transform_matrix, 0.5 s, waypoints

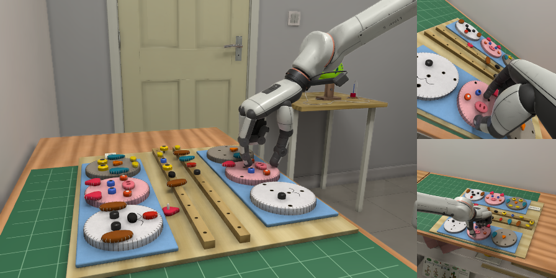R 544 -226 55, 7 0 -100, 100 -5 7, 27, tips 22 31 176, 22 97 178, 9 61 100, -14 58 90, -31 55 83. Base. Camera 909 497 321, -30 -92 -26, -95 31 1
matrix: 0.053 0.996 0.070 0.544 0.999 -0.053 0.001 -0.226 0.005 0.070 -0.998 0.055; gripper: 0.027; thumb: 0.022 0.031 0.176; index: 0.022 0.097 0.178; middle: 0.009 0.061 0.100; ring: -0.014 0.058 0.090; little: -0.031 0.055 0.083
base: 0.000 0.000 0.000

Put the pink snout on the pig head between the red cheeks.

matrix: 0.053 0.996 0.072 0.544 0.999 -0.053 0.000 -0.225 0.004 0.072 -0.997 0.061; gripper: 0.019; thumb: 0.021 0.040 0.176; index: 0.022 0.090 0.178; middle: 0.009 0.062 0.105; ring: -0.014 0.057 0.094; little: -0.030 0.056 0.085
